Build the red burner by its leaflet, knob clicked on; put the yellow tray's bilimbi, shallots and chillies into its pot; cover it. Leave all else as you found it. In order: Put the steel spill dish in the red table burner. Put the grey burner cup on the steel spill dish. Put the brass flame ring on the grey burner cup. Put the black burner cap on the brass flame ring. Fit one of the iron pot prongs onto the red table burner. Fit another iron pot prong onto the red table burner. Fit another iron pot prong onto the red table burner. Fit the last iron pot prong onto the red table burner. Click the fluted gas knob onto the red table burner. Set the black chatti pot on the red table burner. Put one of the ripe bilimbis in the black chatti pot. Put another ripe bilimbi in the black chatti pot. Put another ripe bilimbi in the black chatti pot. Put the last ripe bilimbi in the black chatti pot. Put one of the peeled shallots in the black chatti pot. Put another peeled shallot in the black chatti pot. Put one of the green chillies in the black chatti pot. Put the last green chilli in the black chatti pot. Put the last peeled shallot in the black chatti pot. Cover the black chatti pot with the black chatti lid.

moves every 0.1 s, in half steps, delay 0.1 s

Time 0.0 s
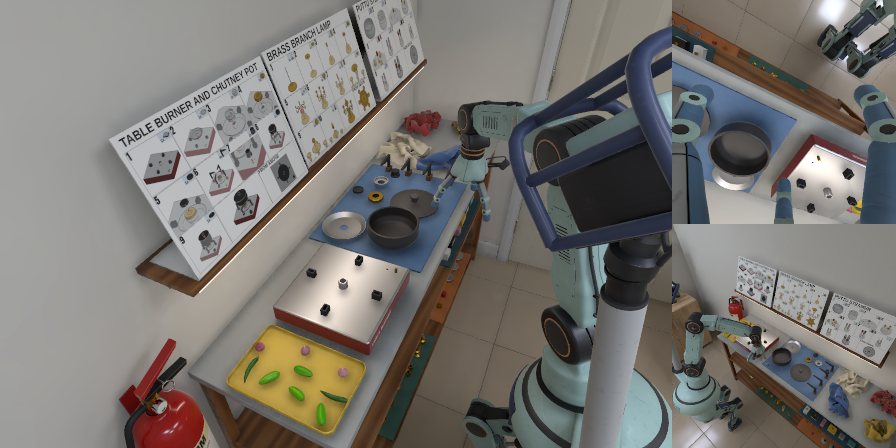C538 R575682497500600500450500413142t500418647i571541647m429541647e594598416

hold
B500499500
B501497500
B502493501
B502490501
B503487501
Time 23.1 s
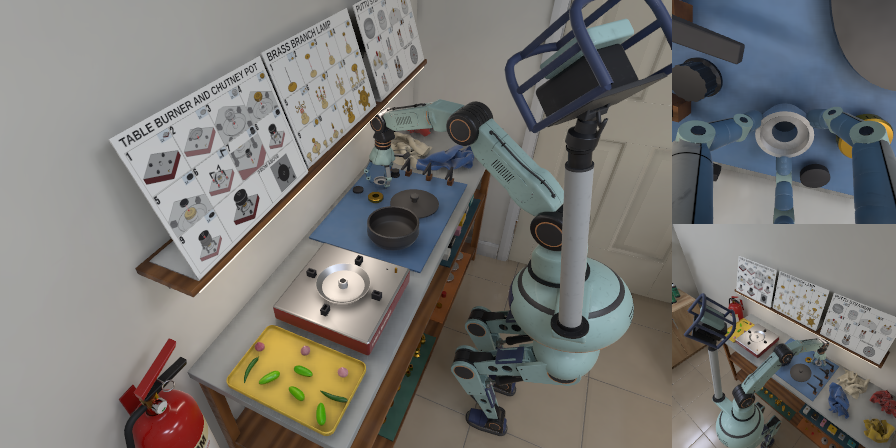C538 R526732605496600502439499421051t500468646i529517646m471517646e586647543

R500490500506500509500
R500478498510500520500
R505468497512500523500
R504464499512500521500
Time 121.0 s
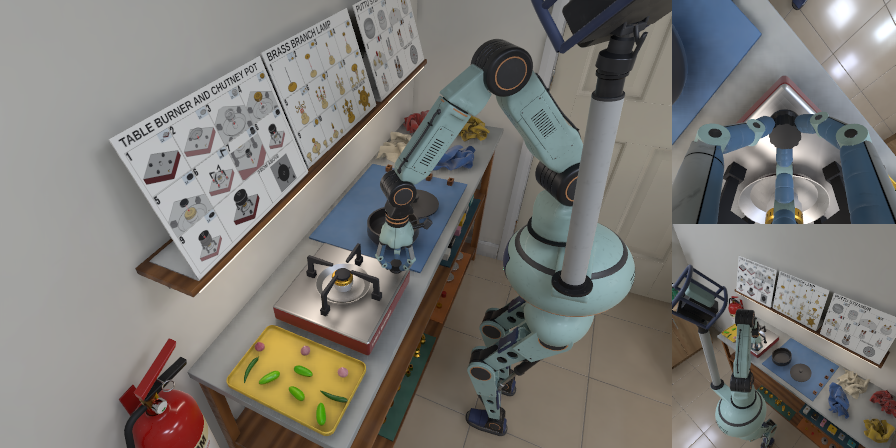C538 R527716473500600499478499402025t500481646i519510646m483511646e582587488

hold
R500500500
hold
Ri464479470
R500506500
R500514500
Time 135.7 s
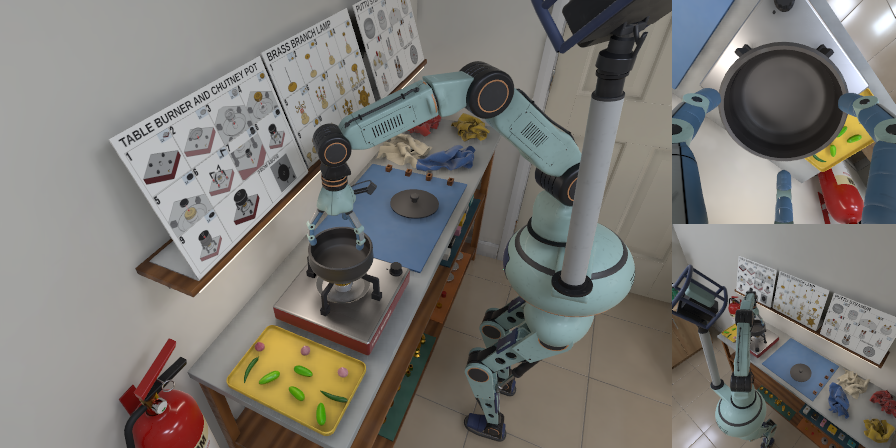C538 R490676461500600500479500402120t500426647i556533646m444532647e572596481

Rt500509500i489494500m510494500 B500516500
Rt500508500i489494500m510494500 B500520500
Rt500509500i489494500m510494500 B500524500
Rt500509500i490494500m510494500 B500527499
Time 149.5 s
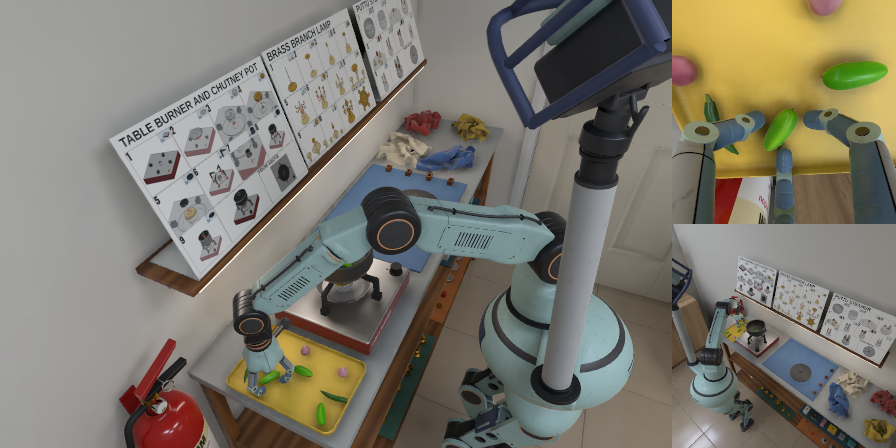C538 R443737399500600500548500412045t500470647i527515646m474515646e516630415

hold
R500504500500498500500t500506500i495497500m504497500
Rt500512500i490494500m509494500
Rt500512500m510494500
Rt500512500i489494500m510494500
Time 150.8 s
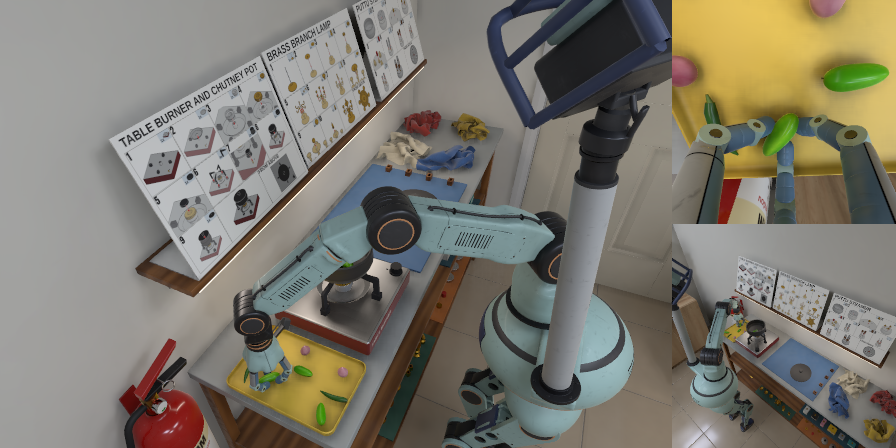C538 R443737399500600501549501413021t500481646i516511645m487509644e516629415

hold
Rm504493498
R500496500
R500470500
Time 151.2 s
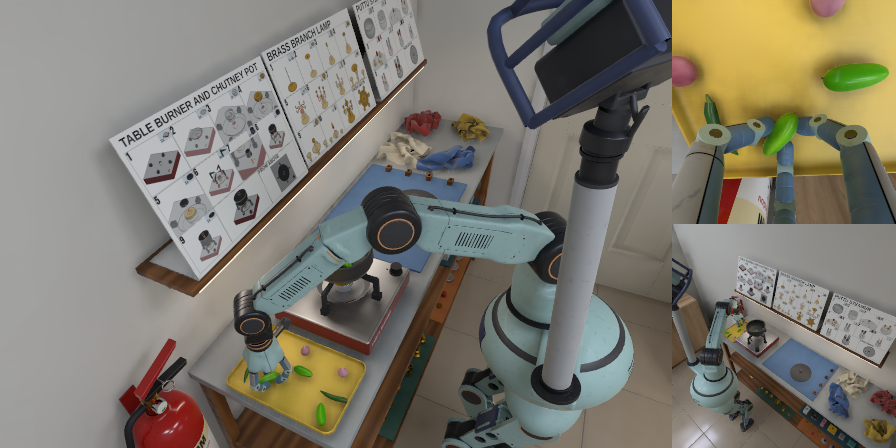C538 R443737399499600501549501413021t500481646i516511645m487509644e516629414

R503442505t500512495i493490495m503493497
R511422517502500502500
R522418533
R531416547504500501500
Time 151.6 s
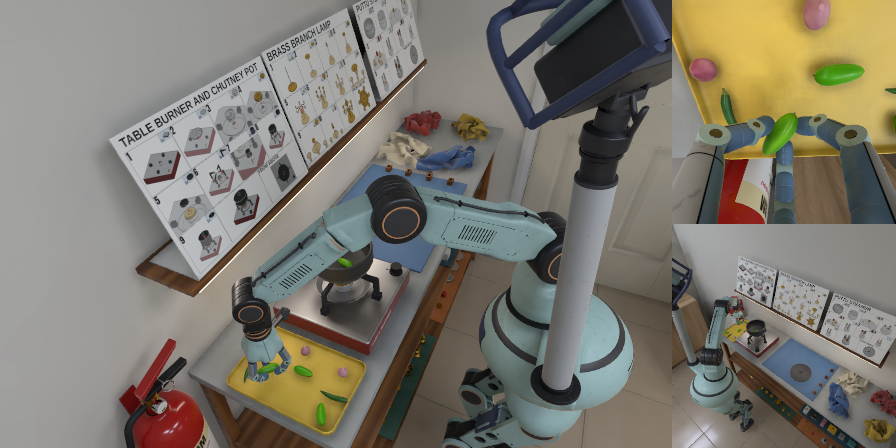C538 R444726401499600501549501413021t500480646i516510645m486509645e519621416

R537418557504500499500
R541418559504500499500
R541416561504500499500i494489496m502493498
R541416561504500501500
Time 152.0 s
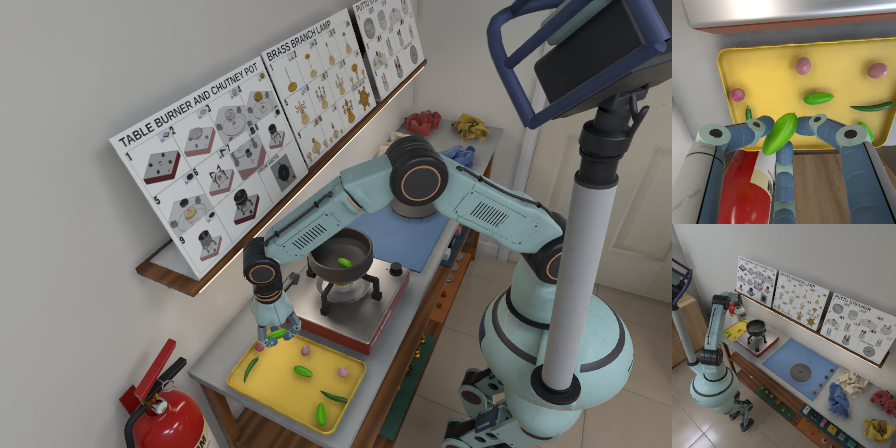C538 R452708413498600503548504413021t500480646i516510645m486509644e529605422

R541416561504500501500
R539418559504500499500
R540420563504500499500
R545432570506500499500m501493498
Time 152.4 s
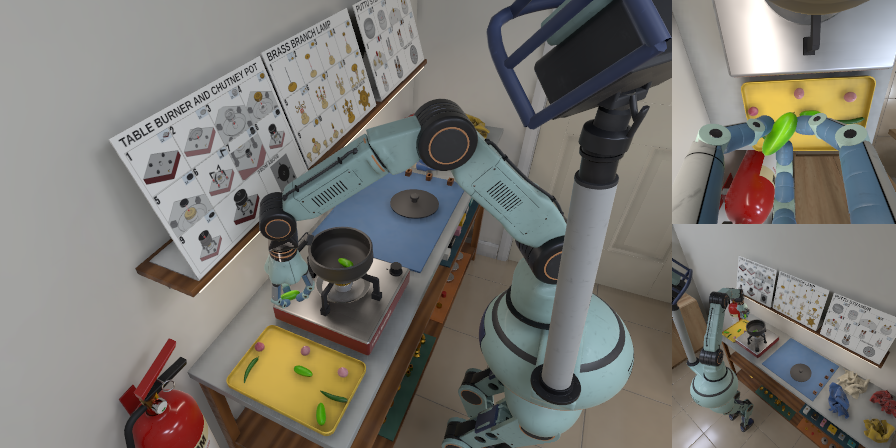C538 R461689426496600506548507413021t500480646i517510645m486508645e542591428

R552448576506500499500
R556472583506500499500
R561490592506500501500
R561498592506500501500m500493498
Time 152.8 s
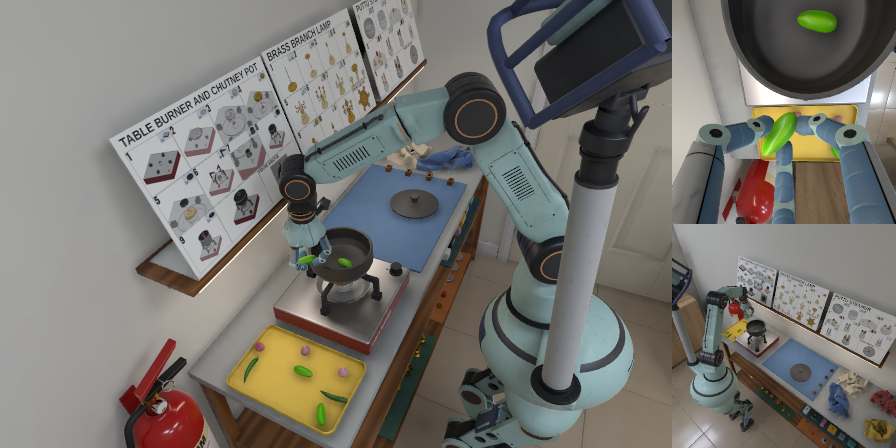C538 R472678443496599510548510413021t500480646i517510645m486508645e554583433

R560504588506500499500
R555518581506500499500
R542538564506500501500
R521562535
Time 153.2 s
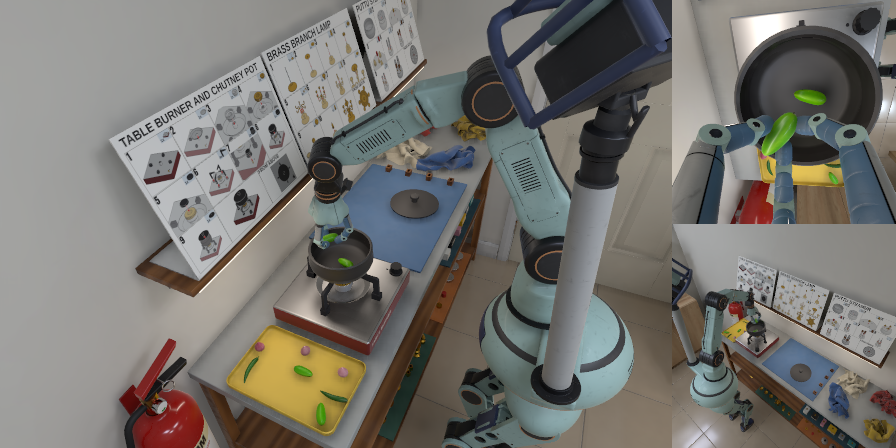C538 R484680462495599513548514414021t500480647i517510645m486508644e563578438

R506576509
R498568500
R500548498t500508496i496494497m500496499
R502522498t500502499i499498499m500499500
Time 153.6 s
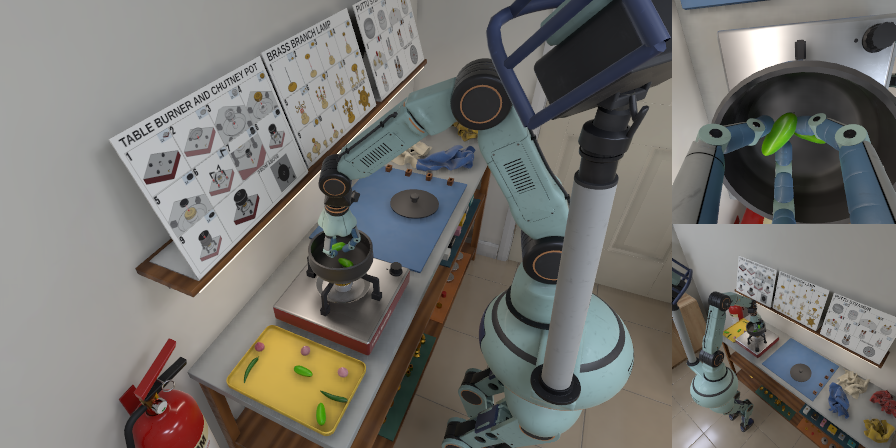C538 R487694467495599515548516414021t500480647i517510645m486508644e558581441

Rt500499500i501501500m499501500
Rt500497500i503502500m497502500
Rt500496500i504502500m495502500
hold
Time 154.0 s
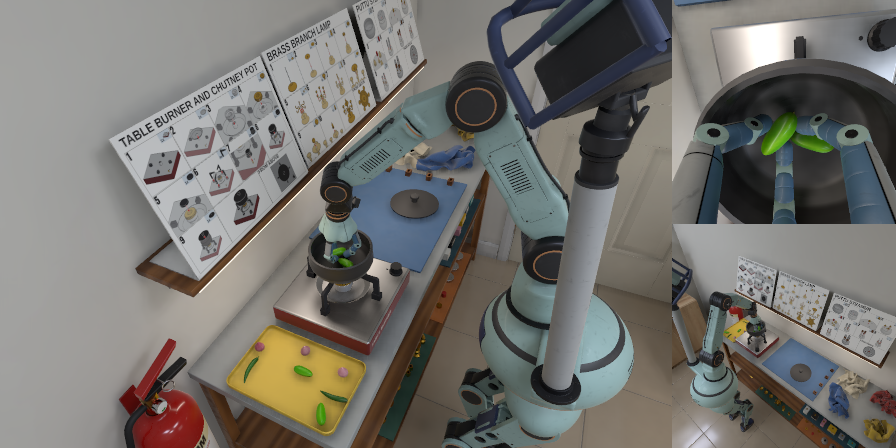C538 R487697467494599515548516414025t500477647i518511646m485509645e557582441

Ri502500500
Rt500499500i502500501m497502501
Ri502501501
Rm497502502
hold
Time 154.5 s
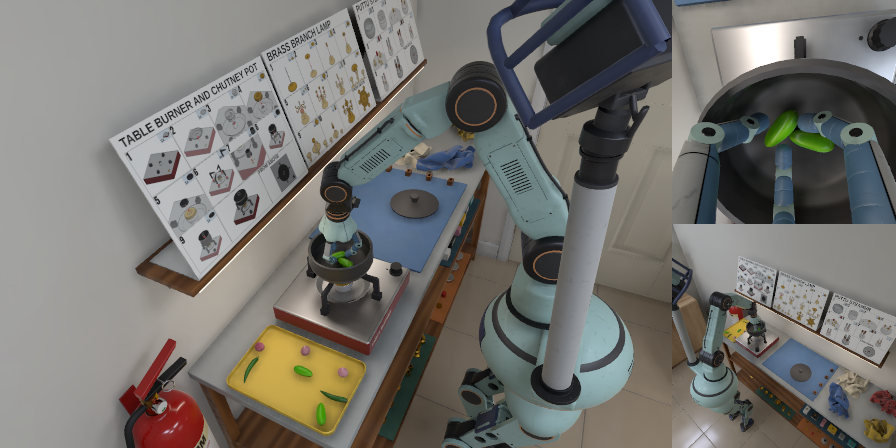C538 R487697467494599515548516414034t500474647i522512646m479512645e557582441

hold
R500476500
R498450500
R498436498
R497436493498502500500t500499500i501501500m499501500
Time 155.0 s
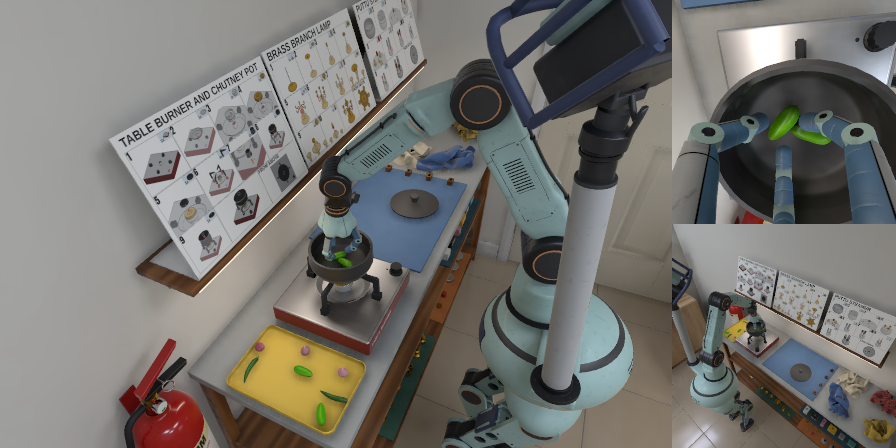C538 R487691467494599515548516414036t500474647i522513646m478513647e560580440

R486444471496512499500
R473458441496522501500t500498500i502501500m498501500
R465480421494528501500t500498500m498501500
R461494410491532502500t500497500i502501500m498501500
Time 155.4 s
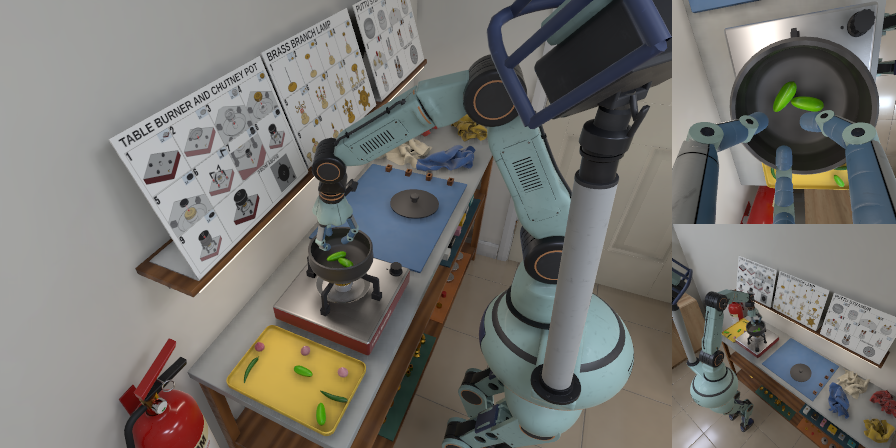C538 R484680460495599513540514410038t500473647i523514646m477513647e563578437

R460500406491534502500i502501500m498501500
R460504408492534500500t500498500i502501500m498501500
R461522410492532500500
R465542419492530500500
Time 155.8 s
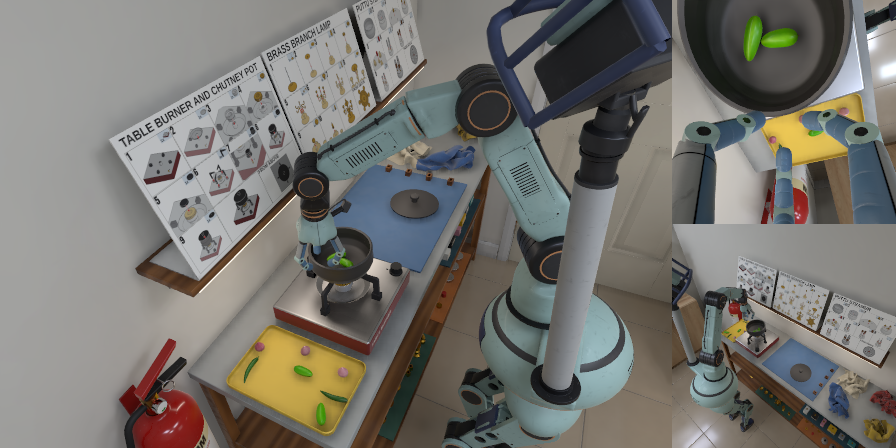C538 R476679440497600509516509402044t500470647i526515646m474515647e557581432

R471562431494526501500
R476578440494522501500
R476584446494520501500
R476586446496520501500
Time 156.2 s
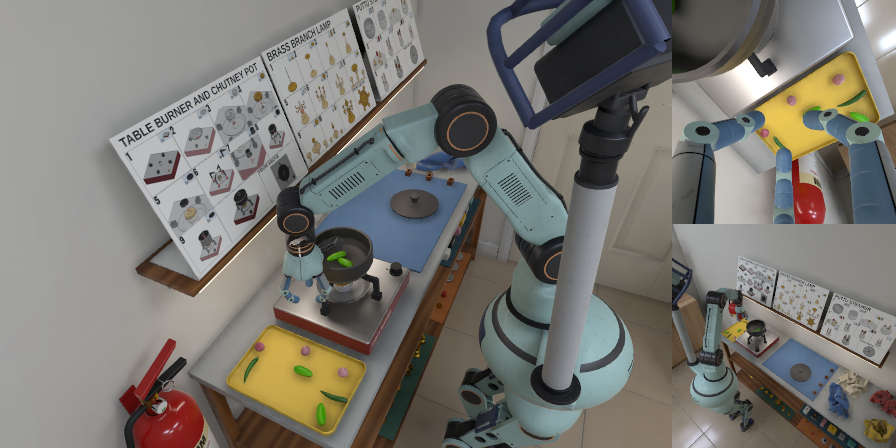C538 R469691424499600505496505400045t500470647i526515647m474515647e546588427

R478584449496518501500
R478584447496518501500
R478582449496520501500
R481572453496518501500i501500500
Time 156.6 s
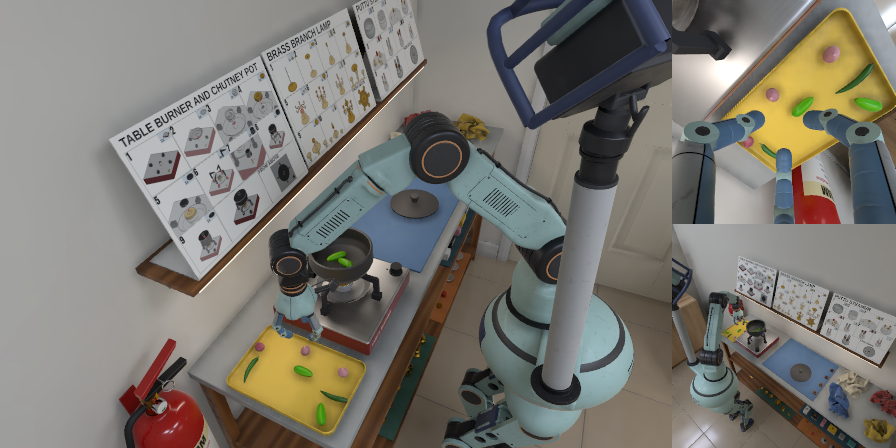C538 R464710412500600502482502402045t500470647i526515647m474515647e535598422

R486552467496512499500
R492532480498506500500
R496516491
hold
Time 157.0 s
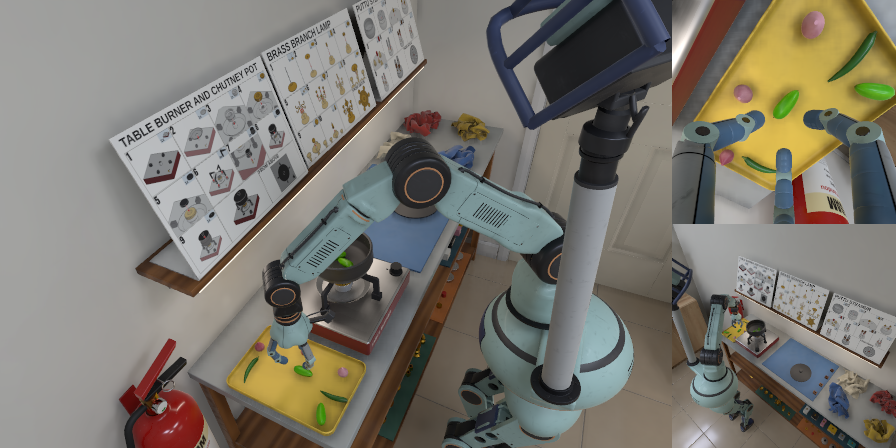C538 R461722404501600500472500404046t500470647i527515647m474515647e528607418

hold
hold
hold
R505520495500512500500
R508542491500522502500
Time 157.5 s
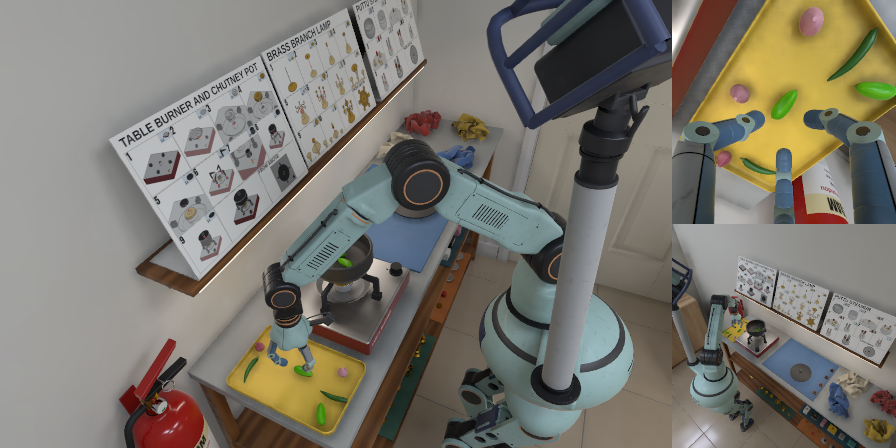C538 R461723404500600500472500404046t500470647i527515647m474515647e528607418

R506550493500516502500
R503548496
R500538498500502500500
R500528500
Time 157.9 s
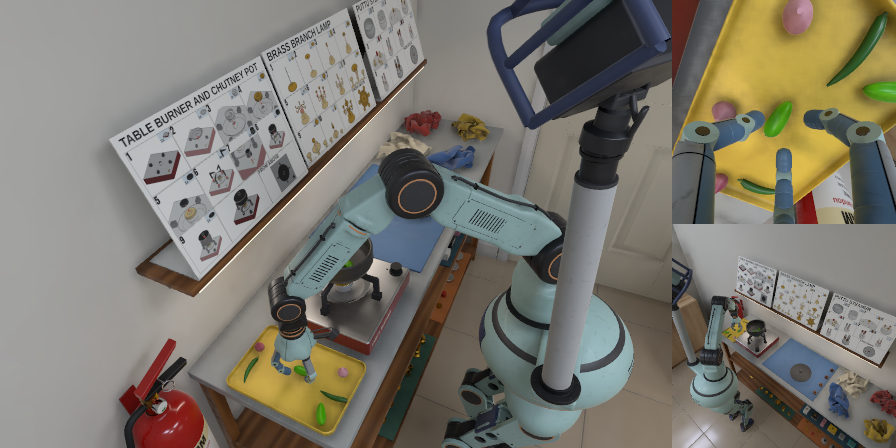C538 R462733402499600500462500408046t500470647i527515647m474515647e525612417

hold
R500504500
hold
Rt500513500i490494500m511494500
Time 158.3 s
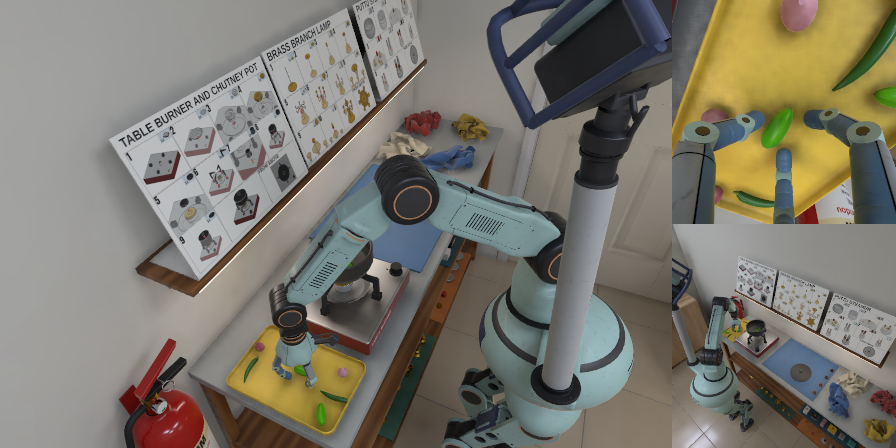C538 R462736402500600500461500408046t500470647i527515647m474515647e523614417

hold
Rt500513500i489494500m511494500
Rt500504500i490495500m503498500
Rt500505497i495497497m506496496
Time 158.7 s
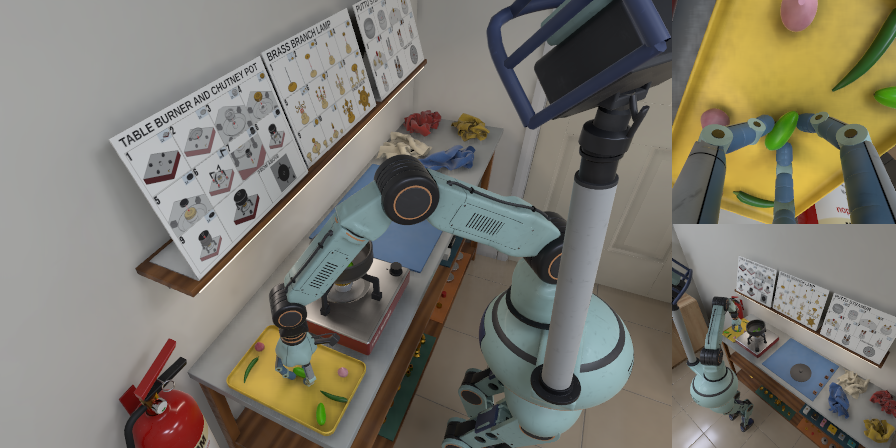C538 R462736402500600500461500408027t500480648i519511648m482511648e523614417

Rt500509495i491494494m511493493
Rt500512493i488492491m514491491
Rt500512494i490492494m511491494
Ri493493496m507491496
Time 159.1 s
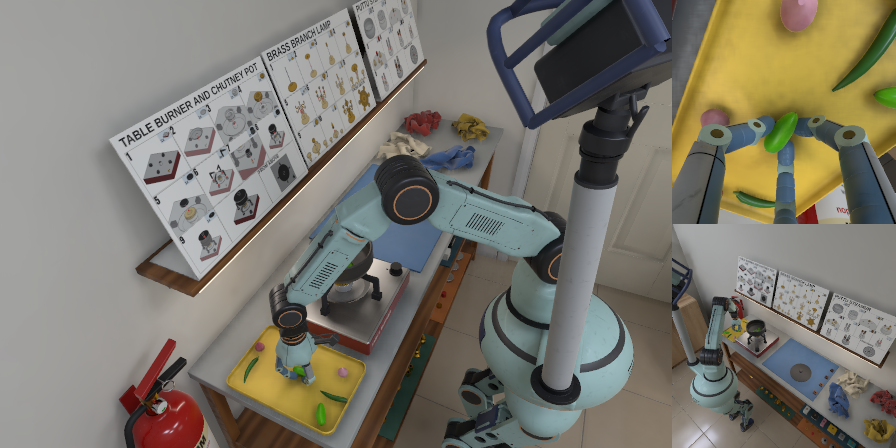C538 R462736402500600500461500408020t500481647i514510644m487510644e523614417

Ri497494498m504491497
Ri498494498
Ri498493498m503490497
hold
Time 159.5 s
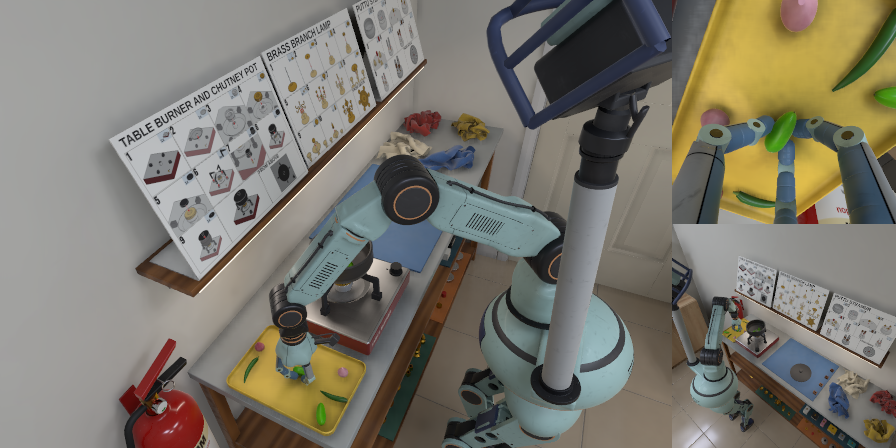C538 R462736402500600500461500408018t500480646i513509644m488510644e523614417

R500486500
R500462502
R501442504i499493498m502489497
R506428511498502500500
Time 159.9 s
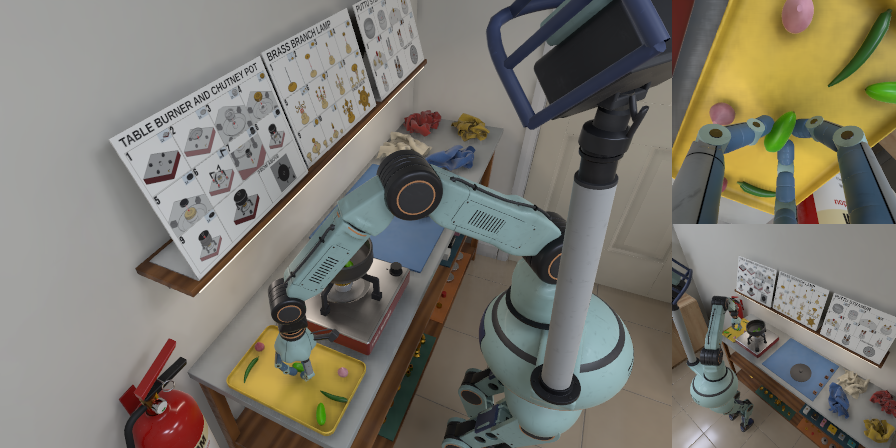C538 R462731402499600500461500408018t500480647i513509644m488510644e525611417

R510420522498506500500
R517416538498512502500
R521416547496514501500t500514494i500493499m501490498
R524412552496514501500
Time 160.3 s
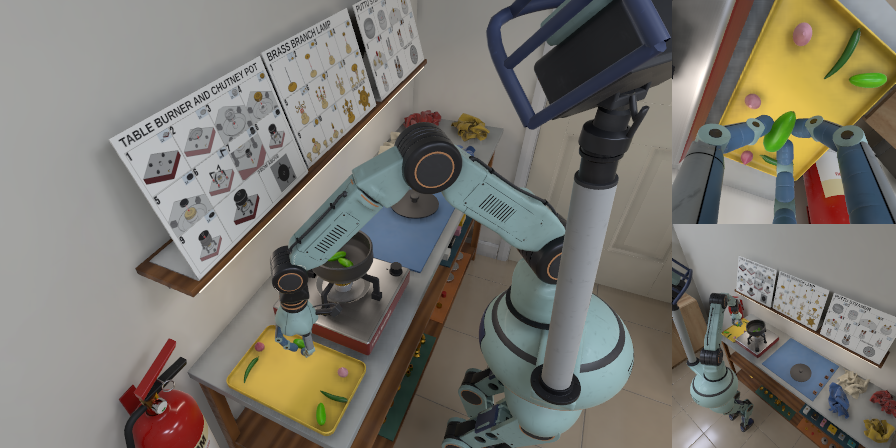C538 R465713409498600498455497411018t500480647i513508644m487509644e533600421

R524414552496514499500
R524416552496514499500
R522414551496516499500i501492498
R524414554496516499500
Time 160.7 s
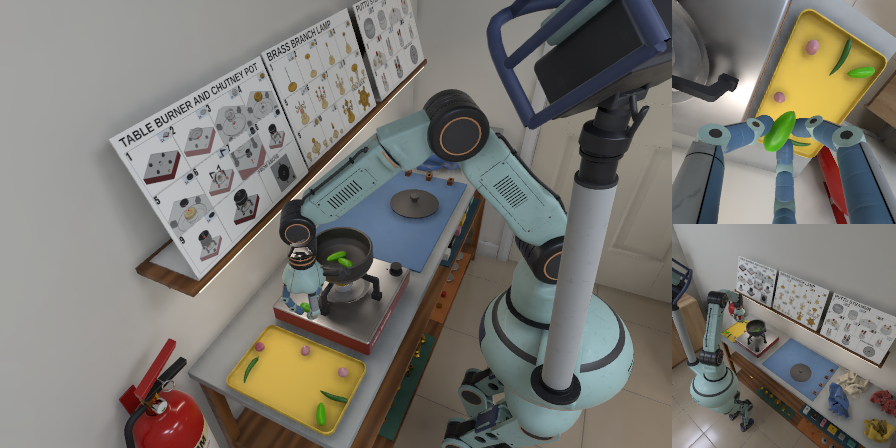C538 R470694420497600495446494416019t500479647i513508644m487509645e545589428

R527424559496516501500
R531436570494518501500
R535458579494522499500
R541482590494526499500
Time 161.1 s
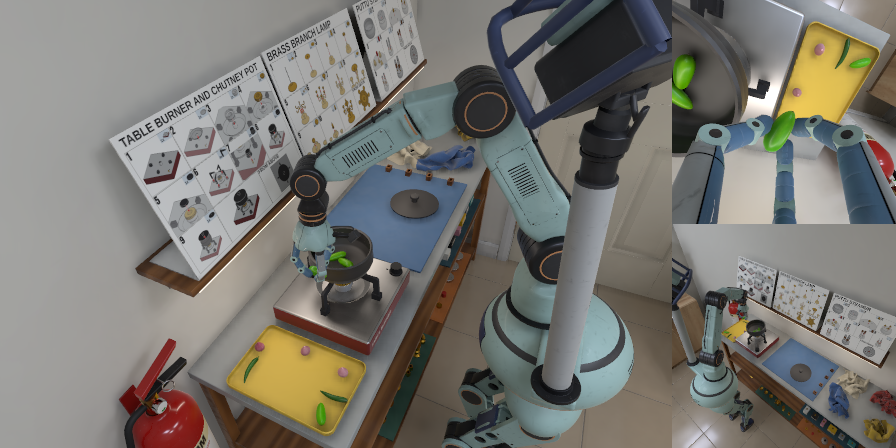C538 R476679434495599491435490424019t500479647i513507644m487509645e557581433

R542500592492526500500
R541514590492524500500
R531534570494518499500
R516560534498510500500
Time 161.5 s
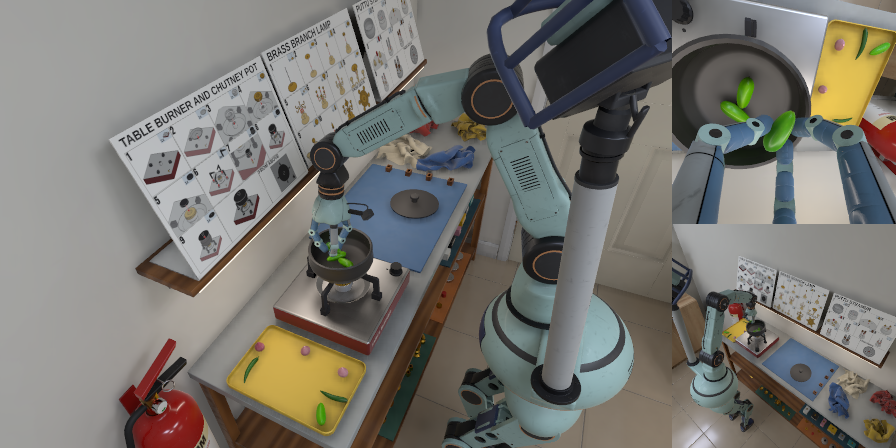C538 R485680453493599486422485439019t500479647i513507644m487509645e563578440

R504568509t500515493i501493499
R500556500
R500534498t500508497i501497500m501496499
Rt500499500i500500499m500499500
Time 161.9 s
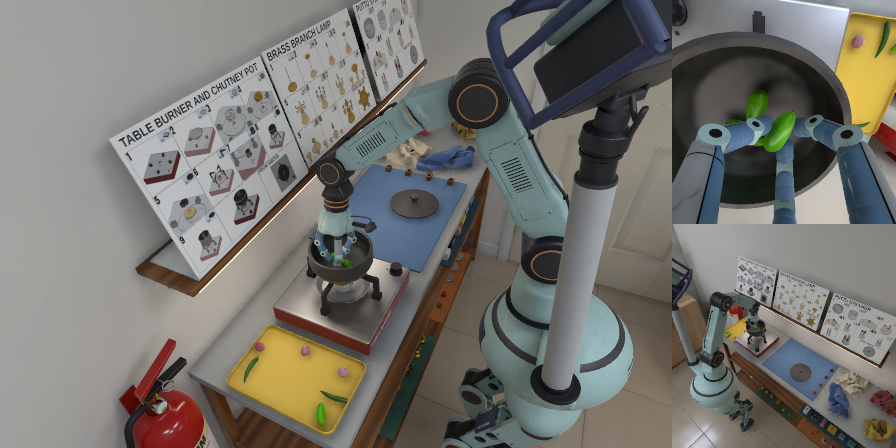C538 R486693456493599486421485441019t500479647i514508644m487509645e559581443

Rt500498500i502501500m498501500
R500500500t500496500i504502500m496502500
Rm496502500
hold
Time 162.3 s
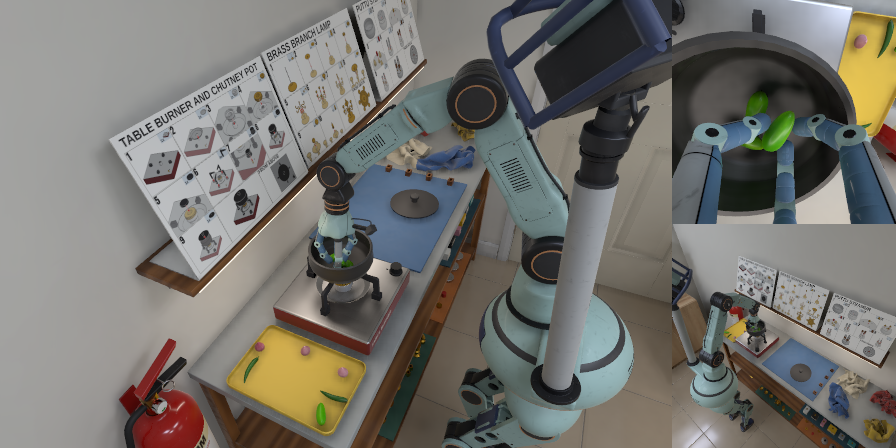C538 R486693456492599486421485441025t500475647i516509644m485510645e558582443

Ri502501501m497501501
Ri503502501m496501501
Rm496501501
Rt500500499i503502501
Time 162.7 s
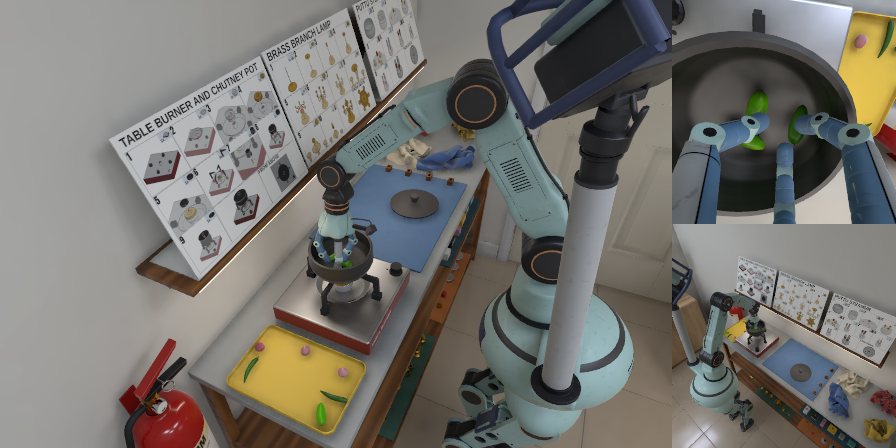C538 R486693456492599486421485441030t500474647i519511645m481512646e558582443

Rm498501501
Ri502501501
Rm499500501
R500486500m499500500
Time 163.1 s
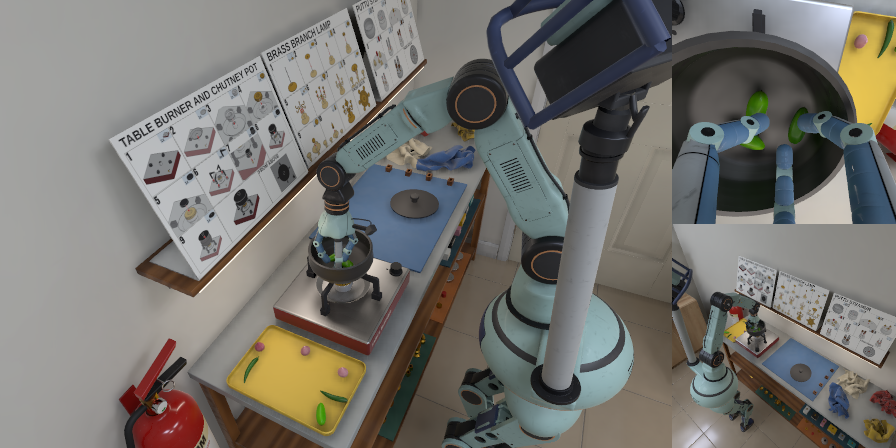C538 R486693456492599486421485441034t500474646i521512646m479513646e558582443

R500464500
R499444496500502500500
R498434487500504500500
R495446462500514498500i501501500m499500500
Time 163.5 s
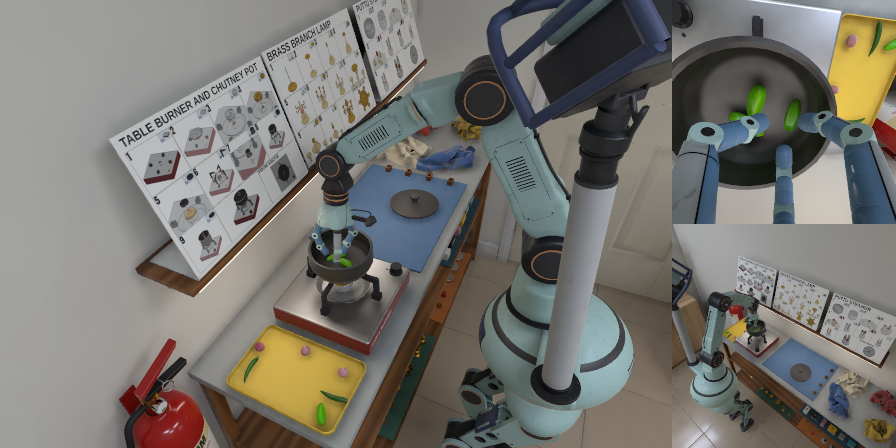C538 R486685455492599486420485442035t500474646i522512646m478513646e561580442

R492470429500528498500
R489490406498536500500t500499500i501501500m499501500
R489502396498538500500
R489516402498538500500
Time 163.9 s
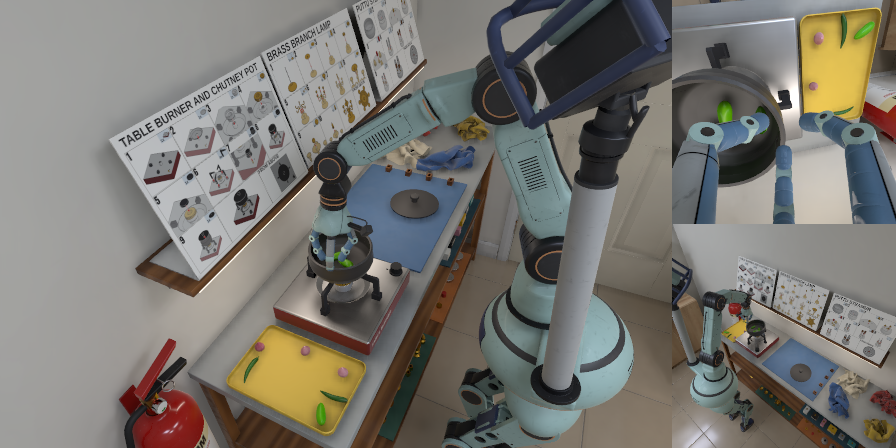C538 R484679442490599488411486457036t500474646i522513646m478513646e566577436

R490536408498536502500
R491552414498532502500t500499500i501500500m499500500
R492564419498532502500
R491568423496530501500
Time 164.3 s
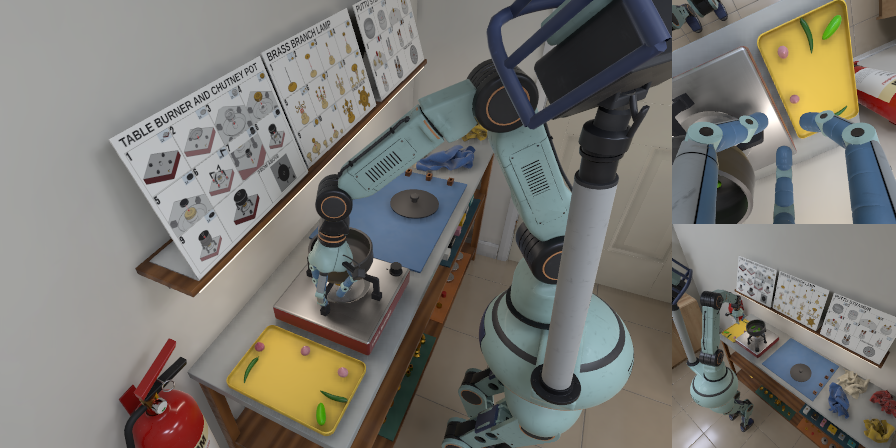C538 R482687419487599490402486485038t500473646i523513646m477513646e563577430

R491570423496530501500
R491568425498528502500
R493568425498528502500
R493570423495530503500
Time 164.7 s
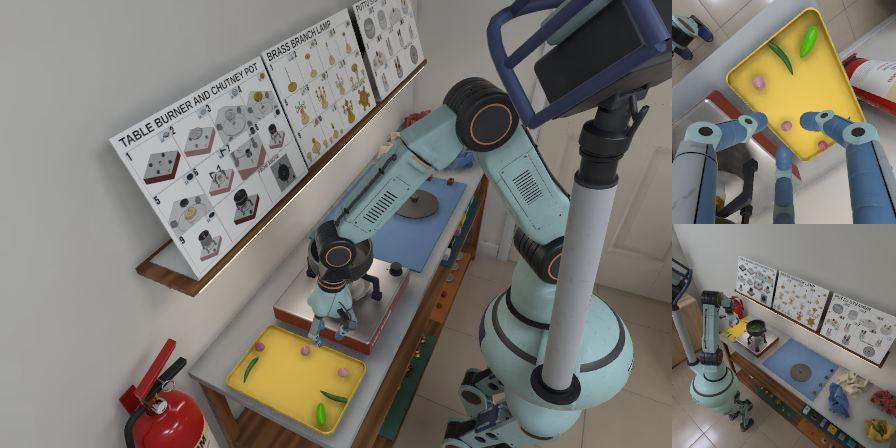C538 R480701404485599492401485505039t500473646i523513646m476513647e554582424

R493570423495530503500
R492566427495528503500
R493560433495526503500
R494548448498520502500
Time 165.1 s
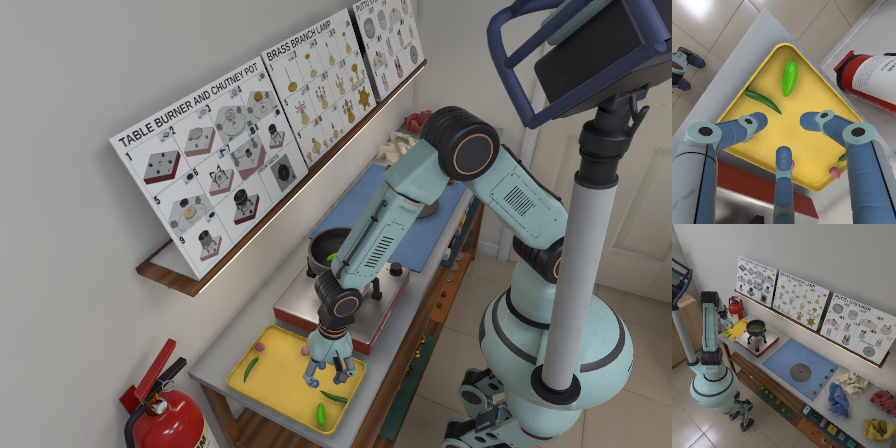C538 R479716387482598493405484527039t500473646i523513646m476513647e544590414

R497530467498514502500
R498516481
hold
hold
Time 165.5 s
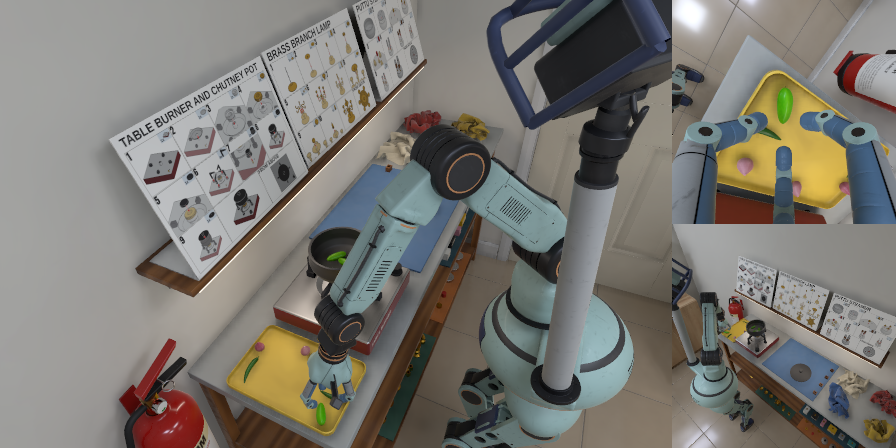C538 R478723379480598494409484538039t500473646i523513646m476513647e540595408

hold
hold
R490512500498492489500
R480526500496484481500
R480542500493482482500
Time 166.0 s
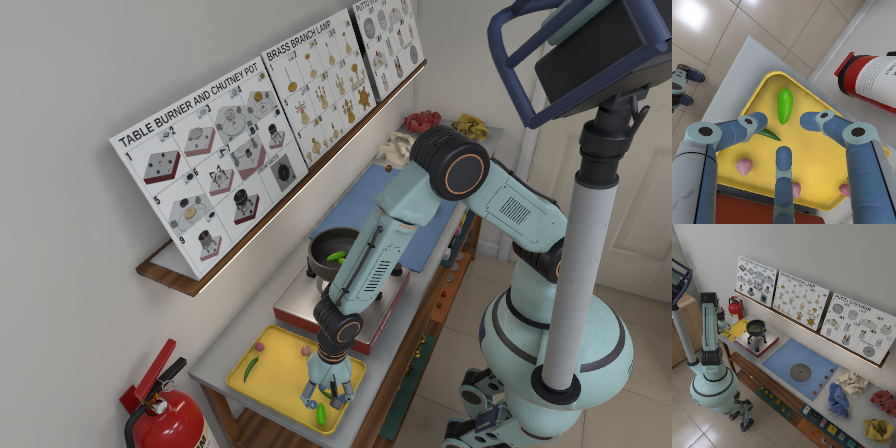C538 R478724379483598493407487535039t500473646i523513646m476513647e538597408

R486548499494488489500
R494544501497494495500
R498534500
R500518500
